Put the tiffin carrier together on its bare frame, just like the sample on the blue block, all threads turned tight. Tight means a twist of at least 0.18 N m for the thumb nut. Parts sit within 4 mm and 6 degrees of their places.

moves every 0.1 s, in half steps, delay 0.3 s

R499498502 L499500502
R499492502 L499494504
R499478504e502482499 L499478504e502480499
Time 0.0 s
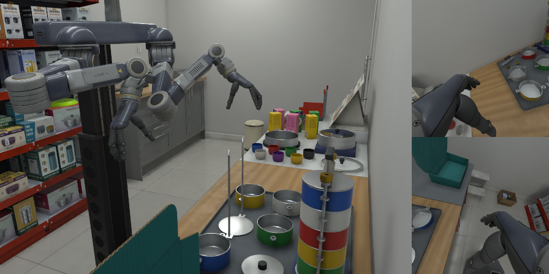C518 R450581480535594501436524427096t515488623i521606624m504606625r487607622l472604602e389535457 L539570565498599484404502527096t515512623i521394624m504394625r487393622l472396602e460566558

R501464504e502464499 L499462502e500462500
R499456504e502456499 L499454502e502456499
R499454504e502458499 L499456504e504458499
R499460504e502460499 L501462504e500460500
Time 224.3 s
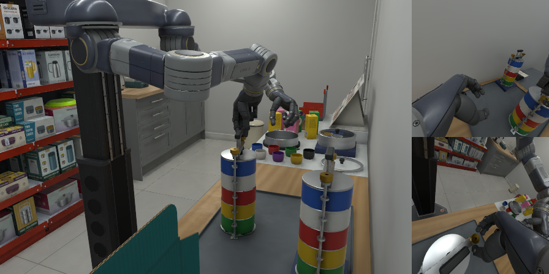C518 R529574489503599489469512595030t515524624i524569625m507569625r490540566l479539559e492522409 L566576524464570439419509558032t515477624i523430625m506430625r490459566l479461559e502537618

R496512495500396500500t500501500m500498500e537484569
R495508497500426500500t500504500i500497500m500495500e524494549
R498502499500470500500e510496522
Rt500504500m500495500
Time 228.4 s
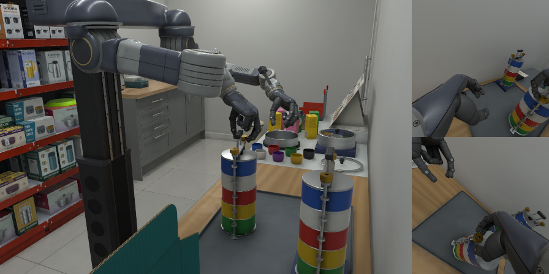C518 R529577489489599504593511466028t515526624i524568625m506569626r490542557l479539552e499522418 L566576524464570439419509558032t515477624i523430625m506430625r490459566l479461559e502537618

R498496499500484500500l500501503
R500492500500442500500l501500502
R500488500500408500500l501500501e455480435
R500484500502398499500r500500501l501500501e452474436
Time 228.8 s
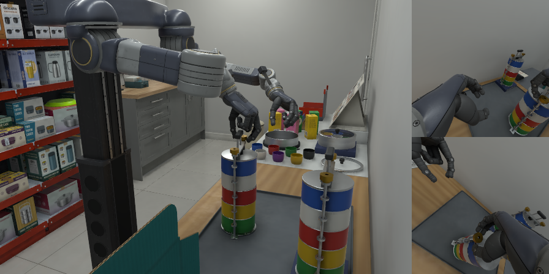C518 R529577489489599504594512468030t515525624i524569626m506570626r490540564l478539557e499522418 L566576524464570439419509558032t515477624i523430625m506430625r490459566l479461559e502537618

R498484501502400499500l500500501e457472448
R499488502502406499500e471472469
R500494506502412499500
R499498504502416499500
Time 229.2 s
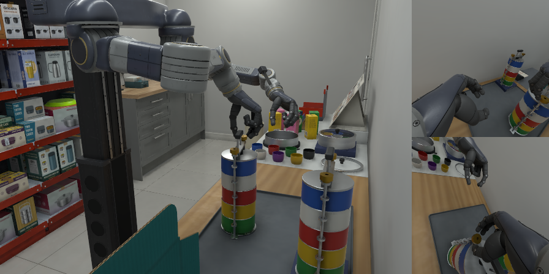C518 R530575489488599496594512533030t515525624i524569626m506570626r490540566l479540559e491518407 L566576524464570439419509558032t515477624i523430625m506430625r490459566l479461559e502537618

R499498502502416499500
R498500499502414499500
R496500499502408499500e518526522
R494498500499404498500
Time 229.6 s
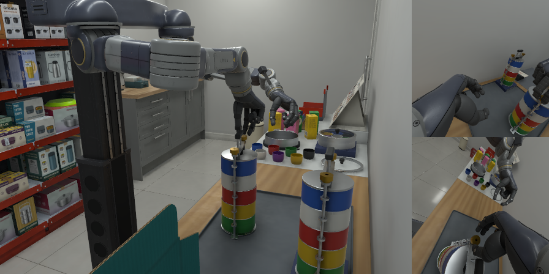C518 R530574490493599490553512584030t515525624i524569626m506570626r490540566l479539559e487515402 L566576524464570439419509558032t515477624i523430625m506430625r490459566l479461559e502537618

R495498497499400498500
R495500495500394500500e544506554
R494508493500392500500
R495514495500394500500e545486566
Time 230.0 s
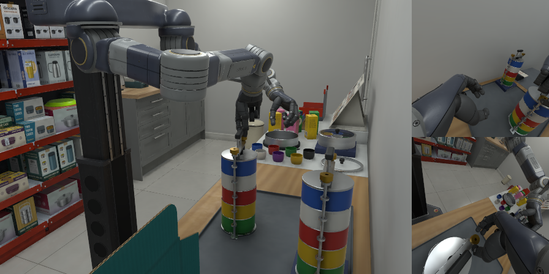C518 R530573489501599488485512598030t515525624i524569626m506570626r490540566l479539559e490521407 L566576524464570439419509558032t515477624i523430625m506430625r490459566l479461559e502537618

R495514497500394500500e545478573
R497510497500402500500t500503501i500494500m500495500e537478569
R497506497500440500500t500504501m500494500e519490540
R497500497499480498500t500504500i500494499
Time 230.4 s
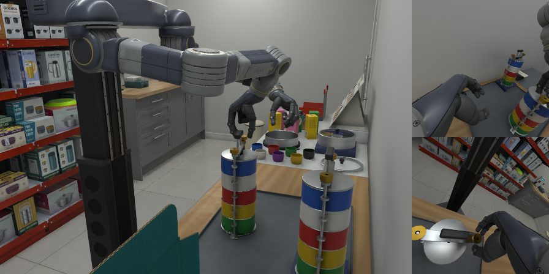C518 R530576489509599493418511556030t515525624i524569626m506570626r490540566l479539559e500521420 L566576524464570439419509558032t515477624i523430625m506430625r490459566l479461559e502537618

Rm500499499
Rt501506498i499496499m500497499r500500499l500500499
Rt501510497i499494499m500495498r500500497l501500497
R498500501500508500500t501513496i499493498m500494497
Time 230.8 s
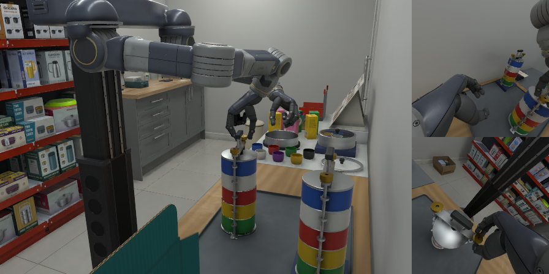C518 R530577489511599497403511522022t515528625i524564626m506565626r490540566l479539559e505518429 L566576524464570439419509558032t515477624i523430625m506430625r490459566l479461559e502537618

R498500501500546500500m500494497r500500497
R498500501499586498500t501512497i499492498m499493498r500500497l500500498e470516444
R498498499501602498500t502512497m499493498r500500497l500500498e460512430
R498498499502606499500t502511497i499493498r500500497l500500498
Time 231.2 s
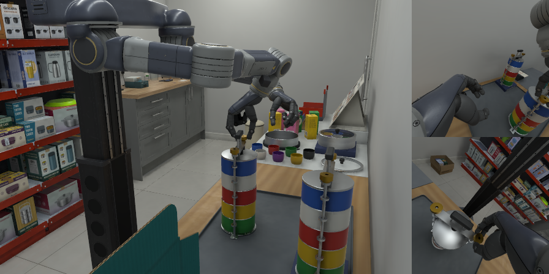C518 R530577489510599496405511530019t515530624i524563625m507564625r490540564l479540557e504519429 L566576524464570439419509558032t515477624i523430625m506430625r490459566l479461559e502537618

R498500499500608500500t503512497r500500497l500501498e454506436
R498500501500606500500t503510498i499495499l500501498e452492438
R499500498499602498500t503509498i499496499m500494498r500501497l500501498
R499500496499598498500t502508498l500501498e466470459
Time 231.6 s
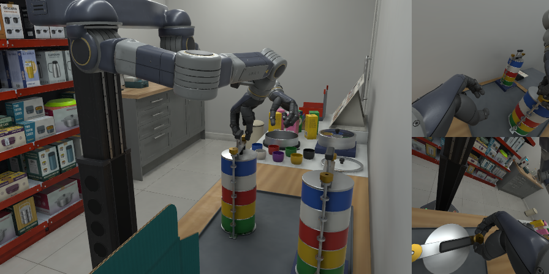C518 R530577489505599489454512588018t514531624i524561625m506564625r490540560l479540554e496522415 L566576524464570439419509558032t515477624i523430625m506430625r490459566l479461559e502537618

R499500496499592498500t502507499i499496499m500496499
R497500497500586500500t502506499i499497499r499501499l500501499
R497500497500582500500t502505499m500497499r499502499e496482495 Le504498499
R497502497499582498500t501504499i499498499r499502500
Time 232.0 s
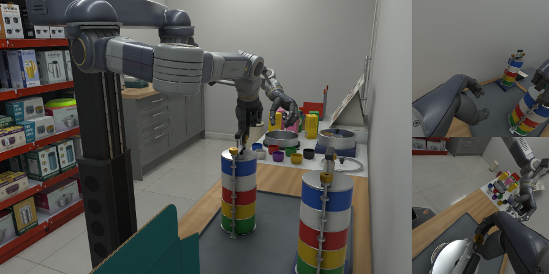C518 R530577489496599489528512595018t515530624i524562625m506564625r490541557l478541552e488518403 L566576524464570439419509558032t515477624i523430625m506430625r490459566l479461559e502537618

R497502497499584498500t501503499i500499499m500497499r500501501l501499501
R496500495500588500500t501502499r500500502l501499502
R496502495500592500500t501503499m500495499e538504541
R497502497498598501500t501506498i499497499m500493498
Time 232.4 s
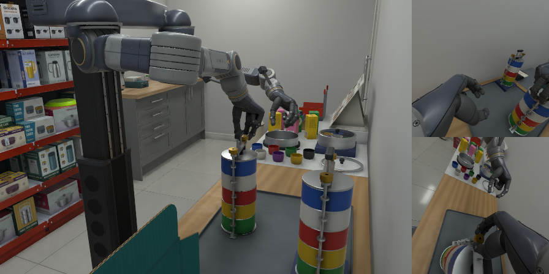C518 R530577489491599493579511560018t515531624i523562625m506565625r490542557l478542551e487513402 L566576524463570439419509558032t515477624i523430625m506430625r490459566l479461559e502537618

R497500497498604501500t501509497i499495499r500501499l500500499
R495500497500586500500t501505499i499498500m500496499r500500499l500500499e542514561
R495500497500544500500t500501500i500501500m499500500r500500499l501500500
Rt500498500i500502500m500502500r500500501l500500501
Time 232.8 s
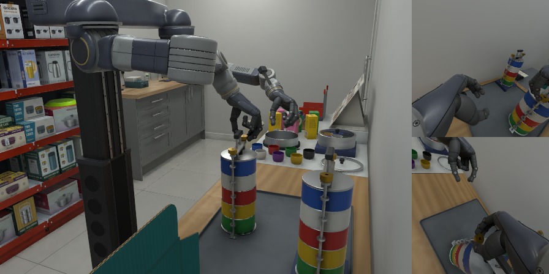C518 R530577489489599501599511493018t515530624i524562625m507565625r490542558l479541553e494515410 L566576524464570439419509558032t515477624i523430625m506430625r490459566l479461559e502536618

Rt500497500i500504500m500503500
Rt500496500i500504500m500504500
hold
hold
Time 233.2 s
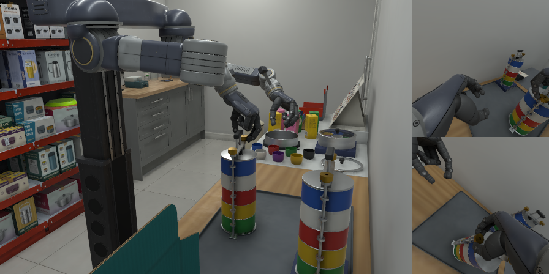C518 R530577489490599504593511464021t515529624i524563625m506567626r490542558l478541553e500516418 L566576524463570439419509558032t515477624i523430625m506430625r490459566l479461559e502536618

hold
hold
hold
hold
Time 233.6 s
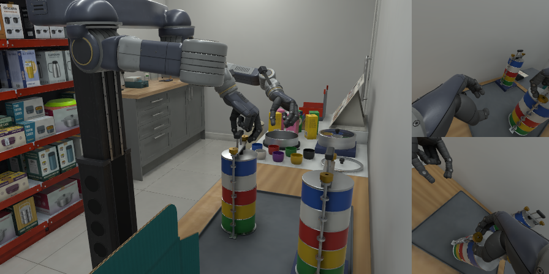C518 R530577489490599504593511464028t515526624i524568625m506570626r490542559l478541553e500516418 L566576524464570439419509558032t515477624i523430625m506430625r490459566l479461559e502536618

Ri500498499 Lt500506501i501492500m500497500r500500501
Lt499524501i500478499m500482500r500501511l500499503
Lt500544493i499453489m499461495r497480540l499495527
Lt499548485i497454485m498454489r495440547l495465545
Lt501535484i497463483m498461486r495415528l491424529
Ri500498500 Lt498520487r499433504l492418498
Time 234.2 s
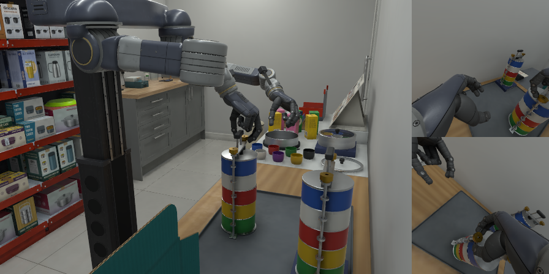C518 R530577489490599504593511464029t515526624i524568625m506570626r490542559l478541553e500516418 L566576524464570439419509558057t514490626i524416625m507420625r490461572l479461561e502537618

Lt501508493m499488492r503467492
Lt500504495m499493495r502486492
R496498499499496498500 L495500497t501499501i500504503m500503503r501499501l502503503
R498496501498468494500 L476504482491498506500t500489508i500513510m500511509r500504505l502509509
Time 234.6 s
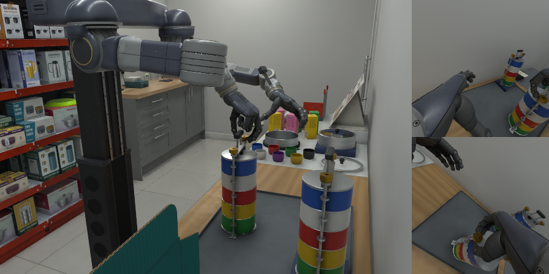C518 R530577489490599504593511464029t515526624i524567625m506570626r490542559l478541553e500516418 L566576524464570439419509558096t514534610i521371608m505375612r486380610l470385594e502537618

R501492502497436488500i499497499 L455512463481494514500t500489509r500509508
R500486500499420490500i499500500r500499500e459476441 L433520446470490521500t500490507i500505504m500505504r500504504l501503503e457562485
R498484499501418498500t500499500i500502500r500498503l501499503e452472438 L418524433464490526500t500501500i500503502m500502502r500504503l500501501e442574476
R496488501502418499500i500503501m500499499r500499504l501498503e455478448 L412528427462490527500t500502498m500501501l500501501e430584463
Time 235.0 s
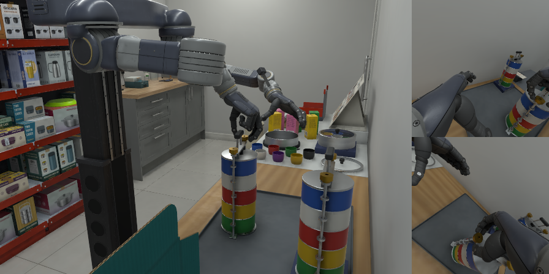C518 R530577489492600501598508481028t515526624i524566625m506570626r490542559l478541553e499516417 L563577521462566435418509557096t515530612i521378613m504378615r487377611l472383592e501538618

R499492504502420499500i500503501r500499505l500499502e462484461 L414532426460490528500t500502499e428580455
R501496502502450499500r500500504l500500502e478492479 L427548439458490530500t500498501e437568451
R502498499502482499500r500500502l500500502 L444566453461490531500m500501500e465550456
Rr500500502 L465568472468494525500t500496502i500503502m500502501e491534465
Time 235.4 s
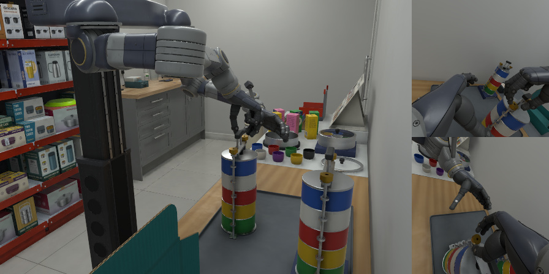C518 R530574489495600497590506542029t515525624i524568625m506570625r490541562l479539556e489511404 L545582505458537417412507548096t515527614i521383617m504382618r488382615l472385594e488554613

Rl500500502 L484558488478496516500t500498501i500499500m499500500e502526468
L483532476489498507500t500499501i500499500m500499500e501520475
L475510455
R496498499l501500501 L473498447
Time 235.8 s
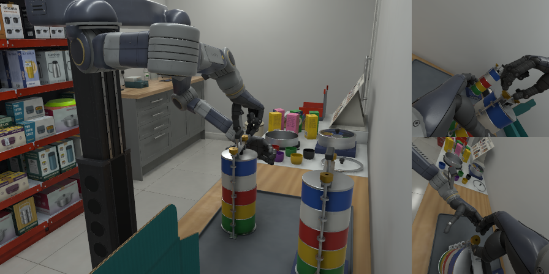C518 R531574489496600497583505556030t515525624i524569626m506569625r490541565l478539558e487510402 L535594496459503409409501541096t515524616i521384618m504383619r488382615l472386595e479566603

L474498451
L476500457
R498500501t500502501i500496500m500497501 L482498464
R496512499t500510501i500494500m500490501 L490498470
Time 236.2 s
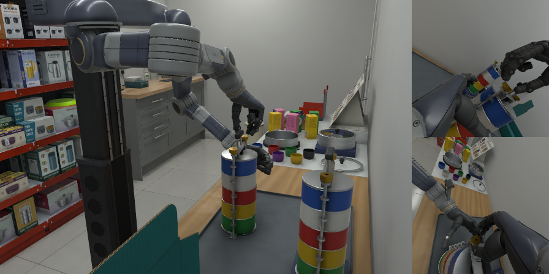C518 R531574489496600497583505556030t515525624i524569626m506569625r490540566l479539559e487510402 L531597486460500409409500540096t515523617i521383618m504382619r488382615l472386595e479571597

R495522497m500495500 L498498476
R496516495t500506500i500494500m500494500 L506500484
R497506497500504500500t501506498i500498499m500496498 L509500489
R498502499498526501500t501514495i499494498m499491497r500500498l500500498 L507500494
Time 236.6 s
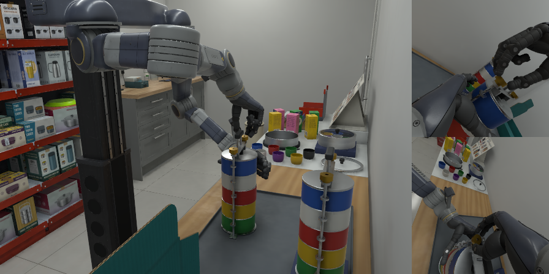C518 R531576489495600497583505556021t515529625i524565626m506564626r490540566l479539560e486510402 L528597479460500409409500540096t515523617i521383618m504382619r488382615l472386595e479574593

R498502499498552501500t502520493i498491497m499488495r500500497
R498502499500564500500t501519494m499489496l501500497e532512535
R498500499499566498500t502520493m500488495r500500497 L498498501
R498500499498566499500r500500497l501500498
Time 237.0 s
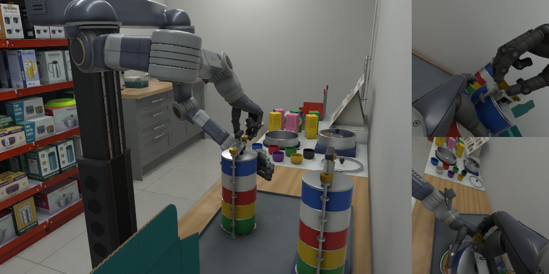C518 R531577489495600498590506544018t515531625i524563625m506564626r490540565l479540559e487512402 L530597476460500409409500540096t515523617i521383618m504382619r488382615l472386595e480575590

R498502499500568500500t503519493l500500498
R498500499500566500500t502519494r500500497l500500498e536516555
R498500499498562501500
R496500499498540501500t503519494r500501497l500501498
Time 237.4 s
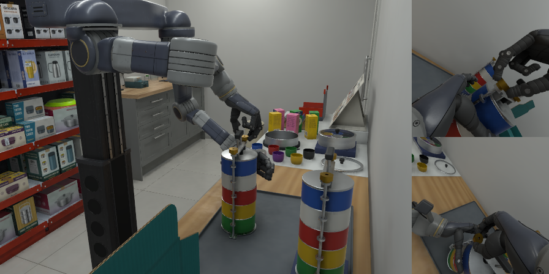C518 R531577489495600500600505495017t514531624i524562625m507563626r490540562l479540556e494516411 L530597477460500409409500540096t515523617i521383618m504382619r488382615l472386595e480576591

R494500500500516500500
hold
Rt505519494r499501498l500501498
R496500499t504515496i499495499m499491497r500501499
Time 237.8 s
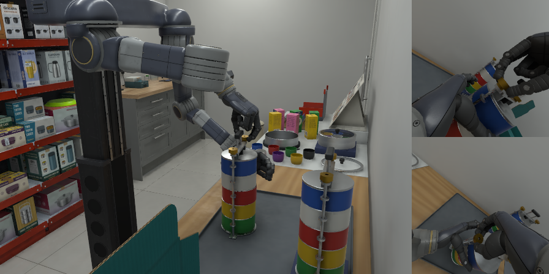C518 R531577489496600502591505459017t513531624i524561625m507564626r490541559l479540553e501519421 L530597477460500408408500540096t515523617i521383618m504382619r488382615l472386595e480575590

Rt501506499i500498500m500496499l500500499
Rt499499500i500501500m500501500r500499501l500499501
Rt500498500i500502500m500502500r500499501
Rt500497500i500503500m500503500
Rt500496500i500504500m500504500
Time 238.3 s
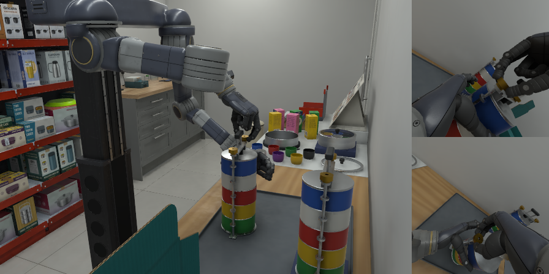C518 R531577489496600502591505459018t513530625i524562626m506564626r490542557l478541551e501520421 L530597477460500408408500540096t515523617i521383618m504382619r488382615l472386595e480575590

hold
hold
Rt501499500m500500499r500500502l501500502
Rt502500500r500498503l500500502
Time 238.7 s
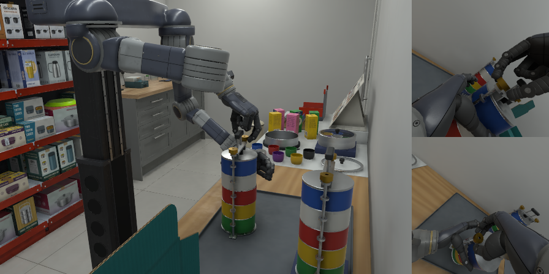C518 R531577489496600502591505459026t512527625i524566626m507568626r490541558l478540553e501520421 L530597477460500408408500540096t515523617i521383618m504382619r488382615l472386595e480575590

Rr500499505l501499505
Rm500499500r500500504l500499504
Rt501500500r500500503l501499504
Rr500500502l500500502
Rr500500502l500500502
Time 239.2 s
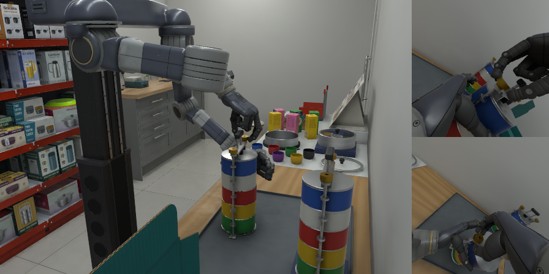C518 R531577489496600502591505459028t514525625i524567626m507569625r490539561l478540555e501520421 L530597477460500408408500540096t515523617i521383618m504382619r488382615l472386595e480575590

R498498499500496500500t500499500i500502500m500501500l500500501e499492498
R499496498501466502500e485480469
R499492498501432502500r500500501
R497486497500416500500m500501500e452476430
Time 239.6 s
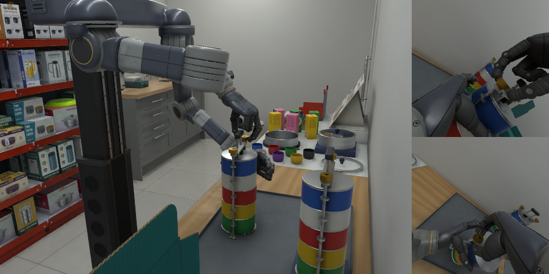C518 R531577489496600502591505459027t515525625i524567626m507568625r490540565l479539559e501520421 L530597477460500408408500540096t515523617i521383618m504382619r488382615l472386595e480575590

R497484497500414500500e449474433
R498488501500414500500e451480443
R498494507502416499500t501504500i500496500m500496500e459484455
R499506502502446499500t501506500i500494500m500495500
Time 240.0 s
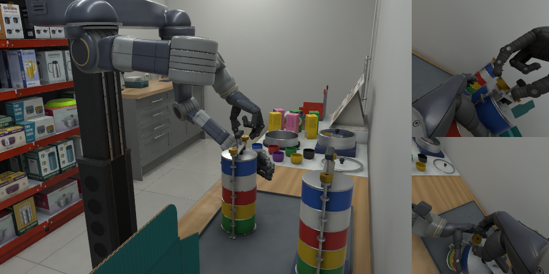C518 R531575488494600499599506509030t514525625i524569626m507569625r490540566l479539559e495515411 L530597477460500409409500540096t515523617i521383618m504382619r488382615l472386595e480575591

R499520498502482499500m500495500
R498516499t500505500i499494500m500495500
R498506499500504500500t500500499i499495500m500495500
R498502499500526500500t500508498i499496499m500497499r500501499
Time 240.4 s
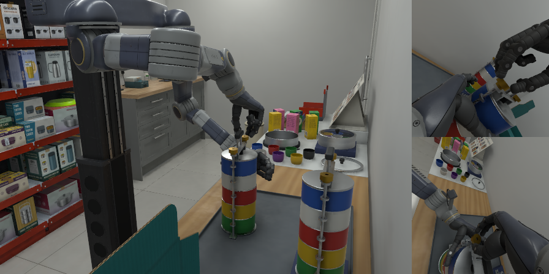C518 R531575489495600496584506554022t515528625i524565626m507566625r490540566l479539559e487511402 L530597476460500409409500540096t515523617i521383618m504382619r488382615l472386595e480575591

R498502499500550500500t501518494i499492497m499493496r500500498l500500498
R498502499500564500500t503527490i498489495m499489494r500500497l501500497e532510533
R498500499500566500500t504524491r500500497
R498498499498566501500t506524491i497488496m500487495r500500497l501501497
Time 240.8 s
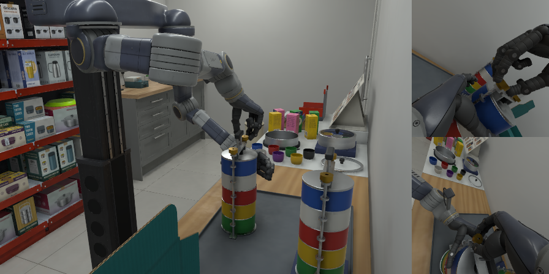C518 R531577489495600498590506543019t514529624i524562626m507563626r490540565l479539559e487514402 L530597477460501408408500540096t515523617i521383618m504382619r488382615l472386595e480575591

R496500499500566500500t509525491i497487496m499486494r500500497
R494500502500566500500r500500497l500500498e537512552
R494500502498564501500t511524492i498488496m499486494r500500497l500500498
R494500502498540501500t511522493l500500498
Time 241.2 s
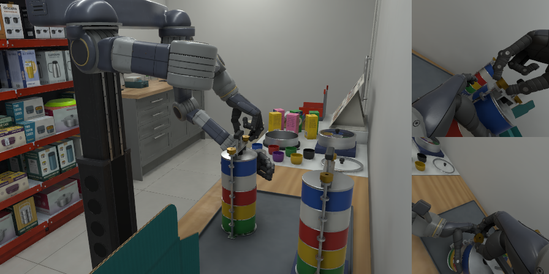C518 R531577488494600500600506494016t510532623i524561625m506564625r491540562l479540556e494517410 L530597476460500409409500540096t515523617i521383618m504382619r488382615l472386595e480575591

R494500502500514500500t511520493i497489496m500487495r499501497l500501498
Rt510519493m500488495l500501498
Rt509518494i497490497m500489496
R496500501t509517494m500490496r500501499l500501499
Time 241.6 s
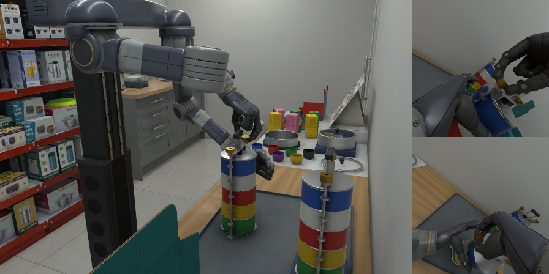C518 R531577488496600502591505459015t512533624i525561625m505564625r491540559l479540553e501520421 L530597477460500409409500540096t515523617i521383618m504382619r488382615l472386595e480575591

Rt505510497i499494498m500494498
Rt499501500i500499500m500499500r500500501l500500501
Rt499499500i500501500m500501500r500499501l500499501
Rt499498500i499502500m500503500
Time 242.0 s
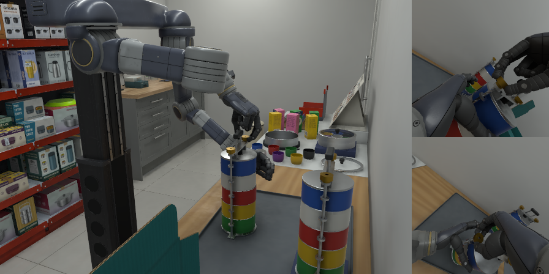C518 R531577488496600502591505458016t514532624i524562626m505563625r490541557l478541552e501520421 L530597476460501409409500540096t515523617i521383618m504382619r488382615l472386595e480575591

Rt500497500i499504500m500503500
Rt500496500m500503500
Ri500503500m500503500
Ri500502499m500501499
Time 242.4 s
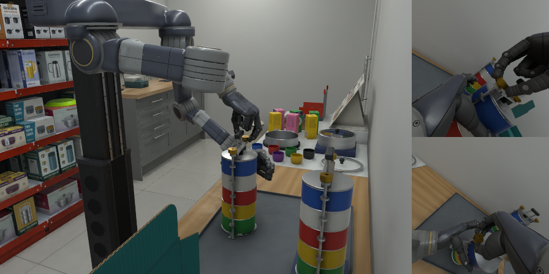C518 R531577489495600502591505458021t512530624i524564626m505566625r490540558l478541553e501520421 L530597477460500408408500540096t515523617i521383618m504382619r488382615l472386595e480575591

Rm500499500
Rt501499500r500500502l501500501
Rt502499500m501499500r500500504l501498503
Rr500499504
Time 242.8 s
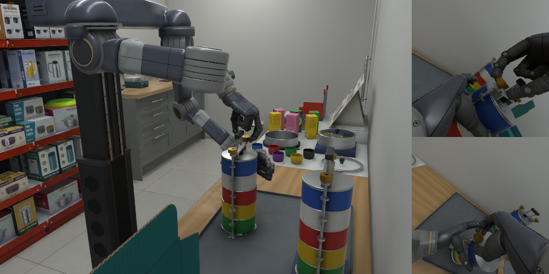C518 R531577488495600502591505458027t512527624i524568625m505569625r490540558l478540553e501520421 L530597477460500408408500540096t515523617i521383618m504382619r488382615l472386595e480575591

Rt502500500i500499500m501500500r500501504l500499504
Rr500501503l500500503
Rr500501504l500501503
R498496499500484500500t500499500i500501500m500502500r500500502l500500502
